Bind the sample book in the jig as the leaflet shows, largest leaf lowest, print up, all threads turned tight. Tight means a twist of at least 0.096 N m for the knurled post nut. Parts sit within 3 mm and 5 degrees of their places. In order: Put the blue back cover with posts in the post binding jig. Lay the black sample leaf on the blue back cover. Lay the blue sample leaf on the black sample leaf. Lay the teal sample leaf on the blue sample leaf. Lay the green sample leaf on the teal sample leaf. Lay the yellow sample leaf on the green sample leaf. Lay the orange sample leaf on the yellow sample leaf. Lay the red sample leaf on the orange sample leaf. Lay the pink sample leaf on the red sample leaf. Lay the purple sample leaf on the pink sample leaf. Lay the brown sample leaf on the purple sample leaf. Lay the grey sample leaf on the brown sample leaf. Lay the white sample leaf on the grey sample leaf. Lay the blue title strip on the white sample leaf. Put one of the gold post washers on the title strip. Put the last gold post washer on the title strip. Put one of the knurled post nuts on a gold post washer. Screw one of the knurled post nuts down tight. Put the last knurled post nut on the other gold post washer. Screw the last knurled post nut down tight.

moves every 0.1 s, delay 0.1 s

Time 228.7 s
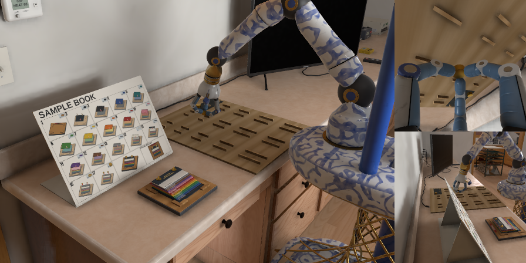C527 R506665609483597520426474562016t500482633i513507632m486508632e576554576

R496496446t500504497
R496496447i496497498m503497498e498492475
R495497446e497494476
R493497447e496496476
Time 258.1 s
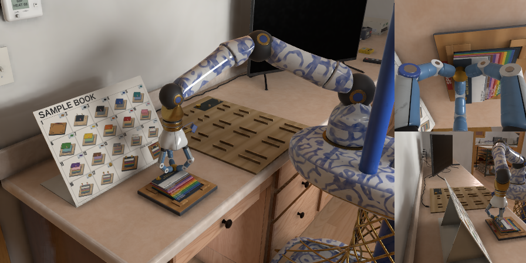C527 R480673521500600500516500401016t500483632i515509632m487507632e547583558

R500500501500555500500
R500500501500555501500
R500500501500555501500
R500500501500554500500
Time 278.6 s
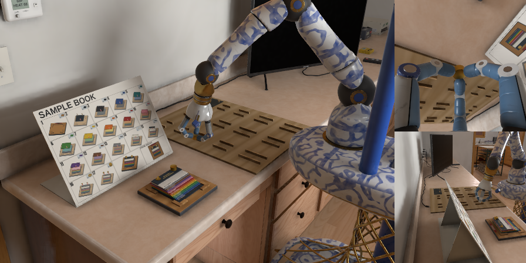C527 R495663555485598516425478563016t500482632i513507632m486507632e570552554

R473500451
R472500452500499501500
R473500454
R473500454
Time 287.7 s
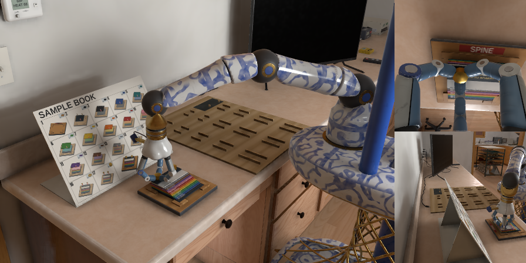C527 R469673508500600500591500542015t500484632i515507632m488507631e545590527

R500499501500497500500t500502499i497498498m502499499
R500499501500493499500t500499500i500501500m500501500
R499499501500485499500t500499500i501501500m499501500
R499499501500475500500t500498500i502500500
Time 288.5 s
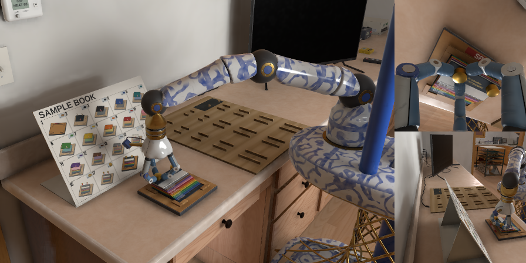C527 R468673508500600500553500585022t500480632i517509632m484509632e544591528

R500499500499449499500
R501500500499449500500
R500500500500448500500
R500500499500447500500m499501501e497504508
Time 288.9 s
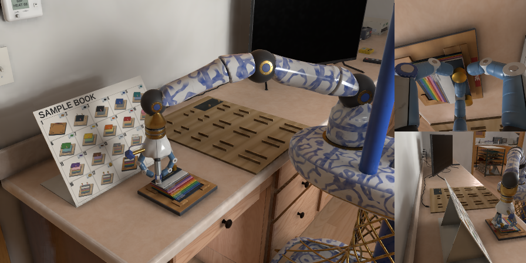C527 R468673508500600500468500595025t500479632i519510632m483510631e544591531

R500500500500448499500i500501500
R500499501500448499500m499501501
R500499500500449500500t500499500
R500500500500448500500
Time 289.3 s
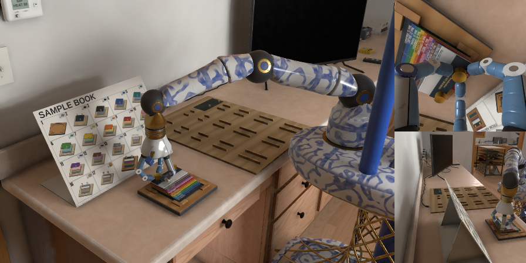C527 R468672508500600500410500544026t500479632i519510633m482510632e543593534

R500500500500448499500m499500501
R500500500500448499500
R501500500499449500500
R501499500500449500500
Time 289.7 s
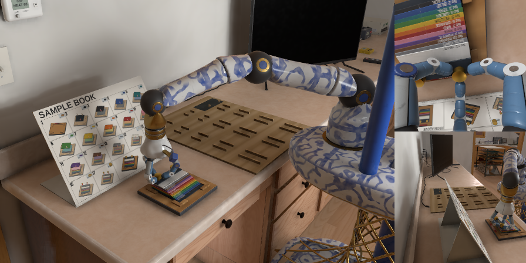C527 R468673508500600500405500467027t500478632i519511633m481511633e543593536

R500499500500448500500
R500500500500448499500
R500500500500449499500
R500500500500448500500
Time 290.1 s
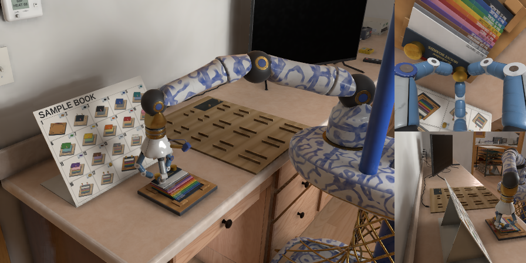C527 R468672508500600500448500415027t500478632i519511633m481510633e542594537

R500500500500447500500e498505507
R500500500500449500500
R500500500500449500500
R501499500500448500500
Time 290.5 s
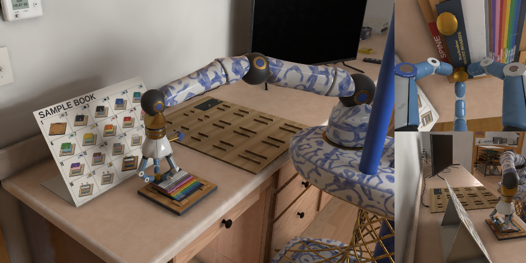C527 R468673508500600500532500405027t500478632i519511633m481510633e541596540

R500499500500448500500
R500500500500448500500
R500500500500449500500
R500500500500452500500
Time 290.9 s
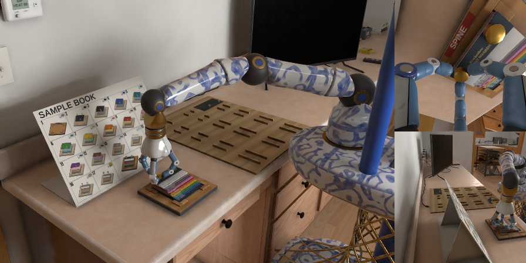C527 R468672508500600500585500447027t500478632i519511633m481510633e541597541

R500500500500469500500
hold
hold
hold
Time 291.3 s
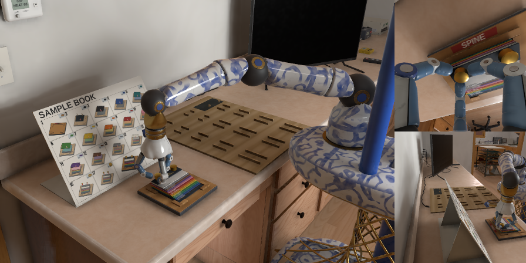C527 R468673508500600500600500492027t500478632i519511633m481510633e541598542

R500499500500502500500t500505501i496498500m505498500
R500499500500504500500
R500500500500508500500t500505500i496498500m505498500
R501501500500512500500t500504500i500500499m501500500
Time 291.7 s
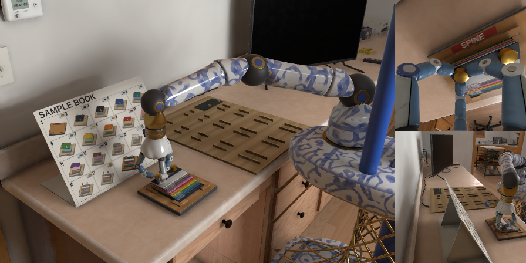C527 R468672508500600500599500489021t500482633i517509633m484509633e541598542

R501501500500520500500t500504500i500500499
R500501500500529500500t500500499i497499498m503498498
R500500499500541500500t500503497i491495496m508495495
R500500499500550500500t500506494i487493492m512492491e500500497
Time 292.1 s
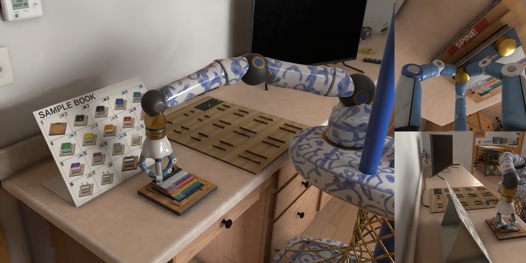C527 R468673508500600500588500453018t500484633i517509632m486509633e541597541

R500500500500555500500t500508494i486493491m512493491
R499500500500555500500t500507495m511494492
R499499500500555500500i487494492m510495493
R499499500500555501500i487495492
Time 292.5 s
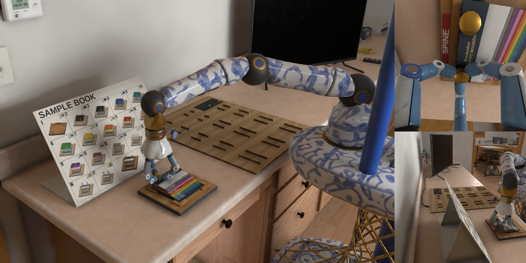C527 R468673508500600500535500406015t500485631i516507632m488507631e541597540

R499499500501556501500
R499499500500555500500
R499499500500555500500
R499499500500555500500e501500497
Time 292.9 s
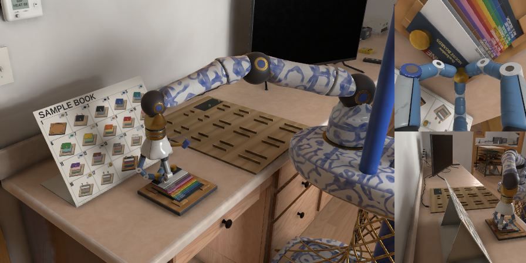C527 R468673508500600500455500411015t500485631i516507632m488506631e542595538

R499499500500554500500
R499500500500554500500
R499500500500556501500m510497494
R499500501500556501500
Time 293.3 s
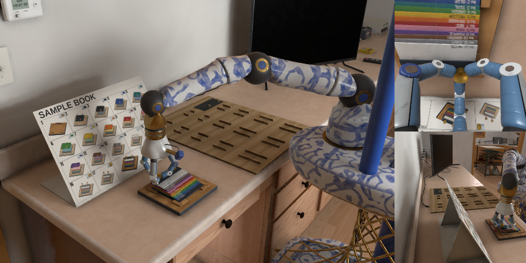C527 R468673508501600500404501472015t500485631i515507631m487506631e542594536

R499500501500555500500
R499499501501555500500
R499499501501554500500
R499500501500554501500
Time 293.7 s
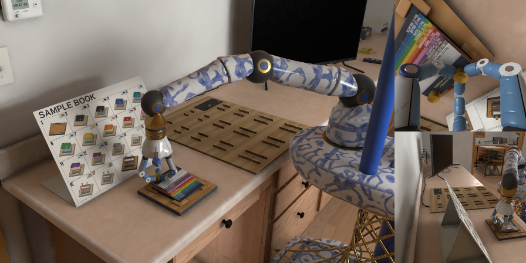C527 R468673508501600500415500553015t500484631i515507631m487506631e543593533

R500500501500555501500
R500499501500555501500e500497498
R500499501500555500500
R500499501500554500500
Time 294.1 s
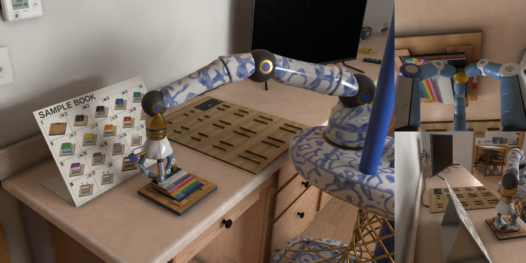C527 R469673508500600500482500598015t500485631i515507631m487506631e544591531

R500499501501555500500
R500499501501555501500
R500499501500555501500
R500499500500551500500
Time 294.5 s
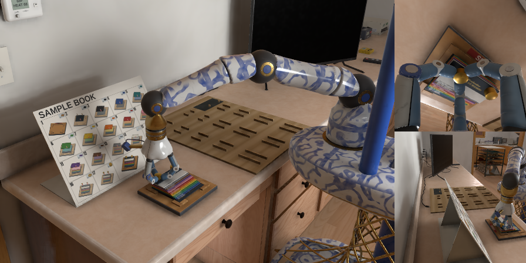C527 R469673508500600500568500574015t500485631i515508631m487507632e545590528

R500499501500533500500
Rm512497494
R500499501
hold
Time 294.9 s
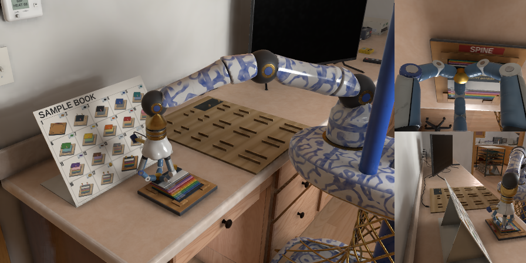C527 R469673508500600500591500542015t500485631i515508631m487507632e545590527

Rt500505497i491495495m509498495
R500499500500497500500t500502499i497498498m503499498
R500499500500493500500t500499500i501500500m499500500
R500499501500485500500t500498500
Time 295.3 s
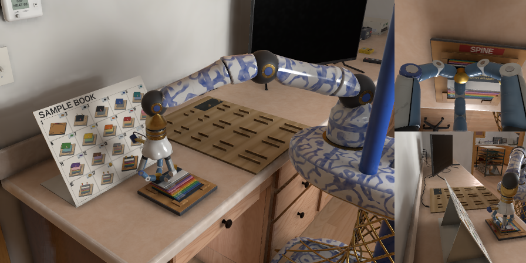C527 R469673508500600500589500545016t500485632i515508632m486507632e545591527

R499499501500475500500i501501500m499501500
R499499500500463500500t500498499i502501499m499502499
R500499500500453500500t500497499i503502499m499503499
R500499501500449500500t500497500m499503499
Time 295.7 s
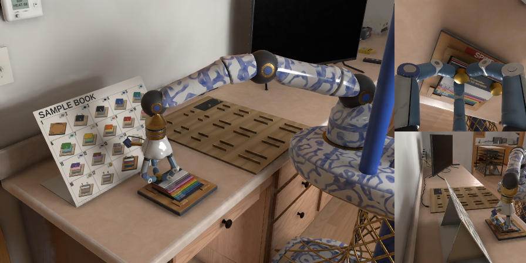C527 R468673508500600500561500580022t500482631i517509632m483508632e545591528

R499499501500448499500i501500500
R500499500500448499500
R500500500499449500500i499499500m501500500
R500500500499449500500m501499500
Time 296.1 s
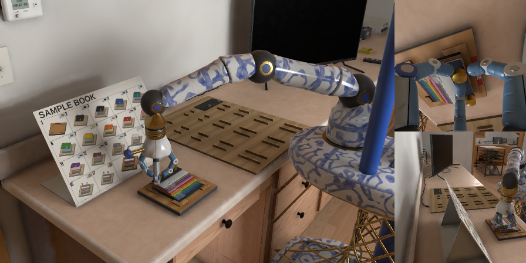C527 R468673508500600500477500597025t500480631i519510631m482510632e544591531

R500499499500448499500i500500501m499500501
R500499500500447499500t500499501i500501501e498505508
R500500500500448500500m499501500
R501500500500448500500
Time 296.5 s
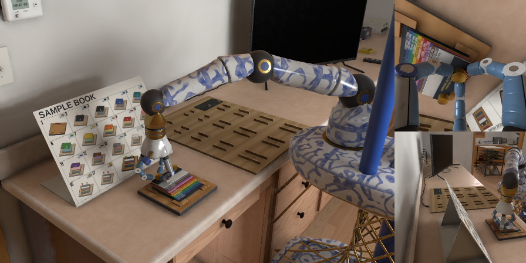C527 R468673508500600500415500553026t500479632i518510632m481510633e543592534

R501499500500448500500
R500499500500448499500
R499500500500449499500
R500500500500449500500i501500500
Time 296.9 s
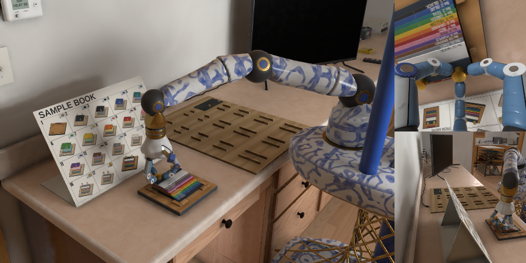C527 R468672508500600500401500486027t500479632i518510632m481511632e543593535

R501500500500448500500
R500500500500447499500
R500500500500448499500
R500500500500449500500
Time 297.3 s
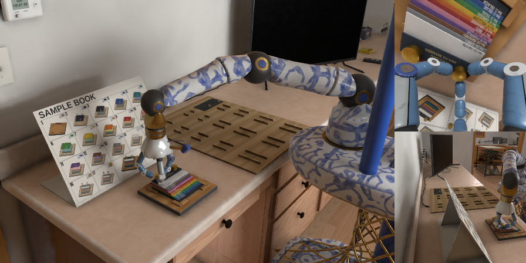C527 R468673508500600500447500415027t500478632i519510632m481511632e542595537

R500499500500448500500
R500500500500448500500e498505507
R500500500500448500500
R501500500500449499500
